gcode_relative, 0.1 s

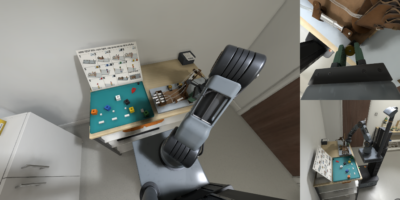R 347 -267 59, 23 30 -93, 78 -62 0, 25. Base. Camera 8 145 682, 54 -17 -82, -30 -95 0

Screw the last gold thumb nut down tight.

G91 G1 X0.3 Y0.0 Z0.0 A0.0 B0.0 C-0.5 S36.3
